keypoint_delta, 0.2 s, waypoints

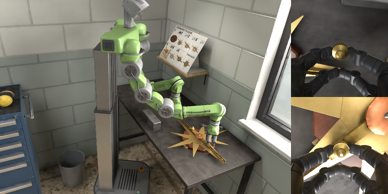R 464 990 1225, -1 100 0, 19 0 98, 17, tips 18 -14 146, 18 19 146, -18 5 142, -18 -5 143. L 244 938 1468, 0 100 0, -50 0 86, 18, tips 18 17 146, 18 -17 146, -18 -5 142, -18 6 142. Base. Camera 1864, 2 48 88, 100 -5 0

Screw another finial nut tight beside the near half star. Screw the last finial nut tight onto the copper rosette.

R503498500502500514499500483t501534478i500453468m500464472r500536472 L501501500507499488492499512t500482492i500525489m500511494r500490495 B500500500
